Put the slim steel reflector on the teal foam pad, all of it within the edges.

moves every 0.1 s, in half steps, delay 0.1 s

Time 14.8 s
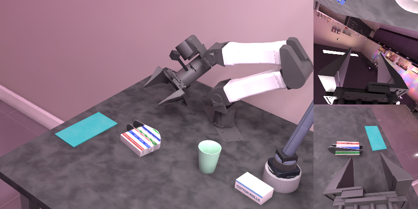C532 R507711589424556466439459568075 L552713433405530510501533406075

hold
R499500496509496497500
R498502487523490493492
R495502475539482489500
R496502467552476487490
R496504459560474483500
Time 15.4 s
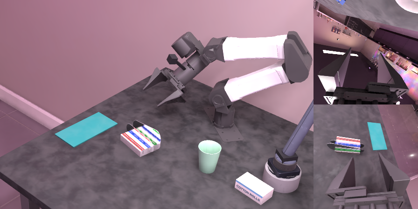C532 R506711586430566471431451554058 L552713433405530510501533406075

R497506455562474482488
R497508455564472483500
R498508453569470482488
R496508453571468481500
R495512456572468479488
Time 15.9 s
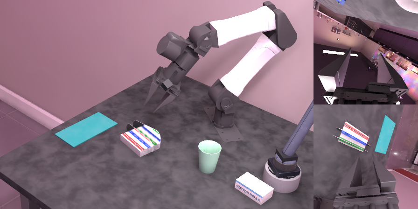C532 R505713574446584499416446505033 L552713433405530510501533406075

R494514458576466480500
R493512464576466480500
R491514470576466480500
R489520475574466479500
R490520484564470483500
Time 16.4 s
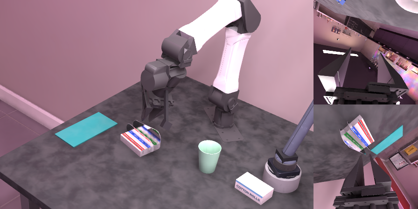C532 R503716565456581539414476454021 L552713433405530510501533406075

R492514493550478487500
R493506496532486493500
hold
R498500499504498499500
hold
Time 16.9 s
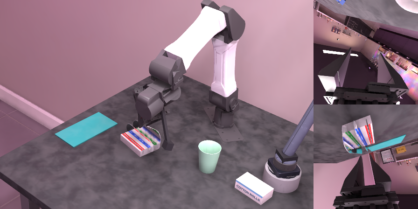C532 R501719564456570556421499439021 L552713433405530510501533406075

hold
R493510510503496499500
R479522527505492497500
R474532536508490496500
R472534535509490497500
R476534528
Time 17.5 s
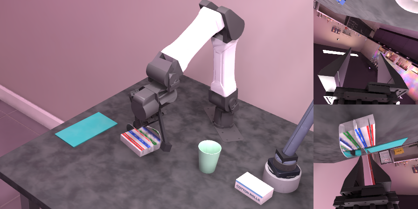C532 R498723568455569557423503436021 L552713433405530510501533406075

R481534521
R488530517503498499500
R494524513
R495516509
hold
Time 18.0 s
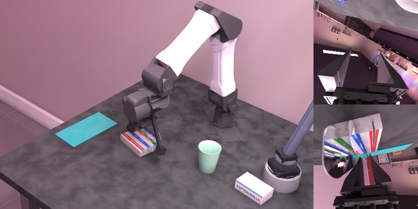C532 R494730572454568557425505434021 L552713433405530510501533406075

R501506504
R501504504502500501479
hold
hold
R503504503
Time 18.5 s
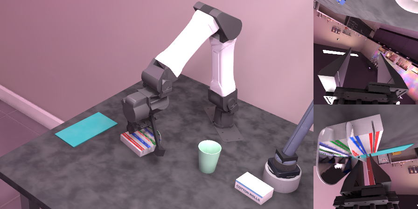C532 R494730573453568557426504433021 L552713433405530510501533406075

hold
hold
hold
hold
hold
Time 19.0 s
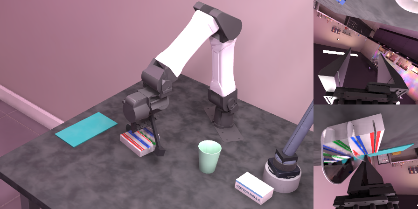C532 R494730573453568557426505433000 L552713433405530510501533406075

hold
R501492503
R501480503
R499464504
R497448501500500500500
R493436502502496501500
R486430504504488499500
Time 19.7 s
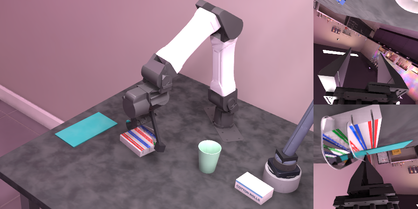C532 R494725573454568557426506433000 L552713433405530510501533406075

R477438507513470498500
R466446508521452498500
R457458509528442498500
R450468511528442498500
R446480512528442498500
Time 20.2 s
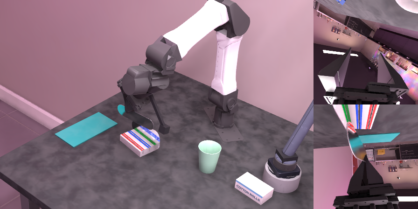C532 R487712574439562549449517416000 L552713433405530510501533406075

R441488513525440500500
R438498512525440500500
R435504513525440500500
R436512511526440498500
R436518511526440498500
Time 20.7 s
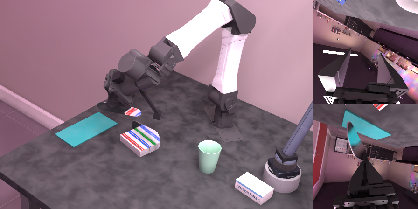C532 R473711577421555526497539408000 L552713433405530510501533406075

R440524510526440498500
R444532512528440498500
R453538510528440498500
R460538508526442498500
R471532505520452498500
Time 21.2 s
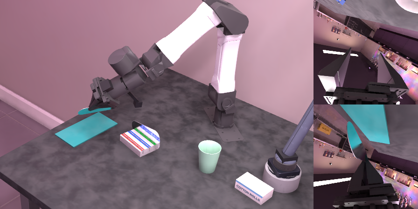C532 R459718580417555495542558430000 L552713433405530510501533406075

R480522504515466500500
R491512501508482501500
hold
hold
hold
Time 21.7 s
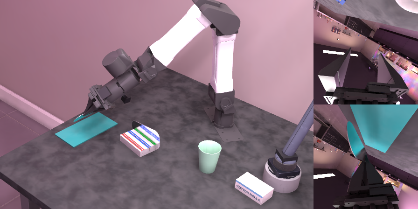C532 R455723580421558481558564450000 L552713433405530510501533406075

R489512494503498503500
R480524490507496504500
R478532489511496506500
R483528488508496507500
R487520489505496506500
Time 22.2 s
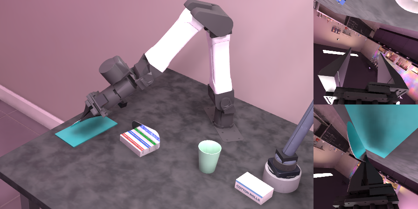C532 R452728579420557482559567455000 L552713433405530510501533406075

R491516495
R494512498
R496508499
R497504497
hold
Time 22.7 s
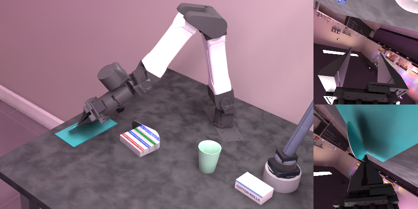C532 R451731578419556482558568456000 L552713433405530510501533406075

hold
R500504500502500501518
hold
hold
R501504498
R503504499502500501512
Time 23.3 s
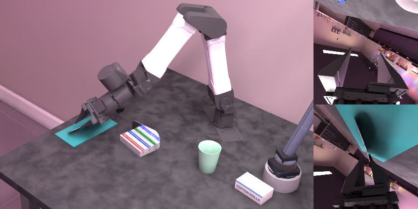C532 R451731578419556482558569455018 L552713433405530510501533406075

R507504498
R511504499
R513500498
R516496497
R520496498
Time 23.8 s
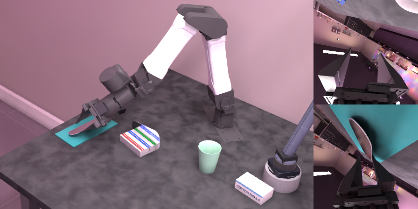C532 R453732577419556482558569456030 L552713433405530510501533406075

R520494498
R525486495498500499500
R528472492494500494524
R530450493488502486500
R527430494481502479534
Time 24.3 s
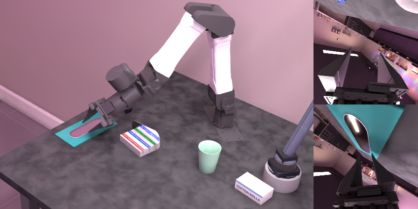C532 R458730576421558481559567455041 L552713433405530510501533406075

R520420490478500476500
R514422494479500479500
R509448499488500486500
hold
hold
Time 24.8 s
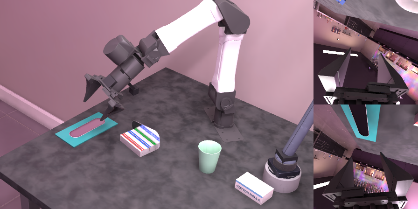C532 R462714574431567472569549446075 L552713433405530510500533406075

hold
hold
hold
hold
hold
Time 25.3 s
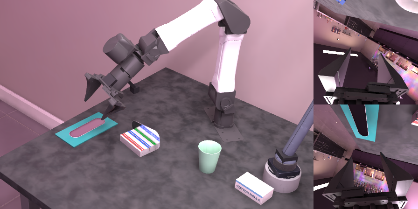C532 R463714574432567472569548447075 L552713433405530510501533406075

hold
hold
hold
hold
hold
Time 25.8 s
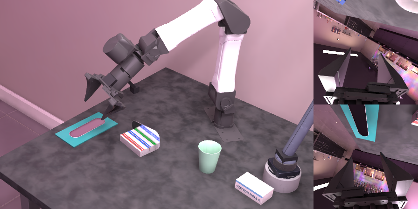C532 R463714574432567472569548447075 L552713433405530510501533406075

done
